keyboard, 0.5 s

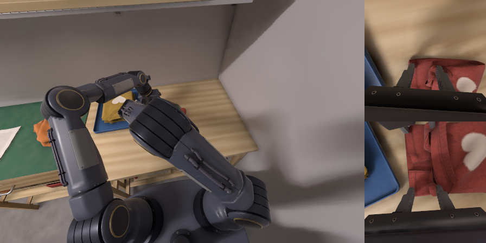R -166 614 414, 16 93 33, 98 -11 -16, 45. L -148 612 550, 28 95 10, 95 -27 -16, 45. Base. Head -9 54. Camera 1452, 0 81 58, 100 0 0

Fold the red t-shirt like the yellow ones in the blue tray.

R> a3 w1 k1 j1 L> a2 i1 j2
